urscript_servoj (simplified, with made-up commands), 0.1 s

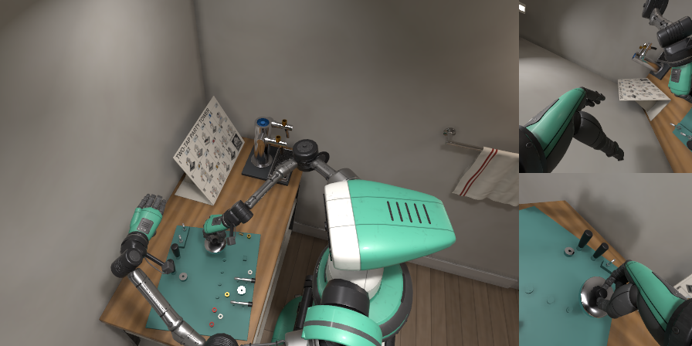R joints 84 47 -91 113 44 -66 66, 515 -94 891, 1 0 -100, 99 16 1, 7, tips 15 31 124, 15 61 125, 7 45 62, -10 43 56, -22 42 51. L joints 81 25 -43 65 108 -67 -73, 643 30 1162, 41 -50 -76, 14 86 -49, 96, tips 15 12 123, 21 -106 124, 4 -106 125, -13 -107 122, -28 -104 102. Torso joints 253. Base. Camera 169 501 2084, 18 -62 -76, -95 -30 2
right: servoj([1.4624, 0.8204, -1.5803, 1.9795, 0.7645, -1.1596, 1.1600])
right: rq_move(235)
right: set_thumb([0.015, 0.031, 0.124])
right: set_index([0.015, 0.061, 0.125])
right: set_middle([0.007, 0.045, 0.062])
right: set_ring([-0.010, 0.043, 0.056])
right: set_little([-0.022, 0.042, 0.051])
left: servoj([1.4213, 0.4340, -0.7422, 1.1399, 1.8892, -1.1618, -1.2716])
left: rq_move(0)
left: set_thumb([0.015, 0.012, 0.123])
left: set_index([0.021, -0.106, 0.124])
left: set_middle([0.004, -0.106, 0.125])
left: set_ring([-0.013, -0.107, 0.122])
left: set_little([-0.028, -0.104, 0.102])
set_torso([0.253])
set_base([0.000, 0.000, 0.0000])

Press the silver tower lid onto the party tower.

right: servoj([1.5017, 0.9890, -1.5445, 2.0413, 0.8715, -1.1258, 1.0347])
right: rq_move(255)
right: set_thumb([0.017, 0.050, 0.117])
right: set_index([0.018, 0.043, 0.118])
right: set_ring([-0.010, 0.044, 0.055])
set_base([0.000, 0.000, 0.0002])
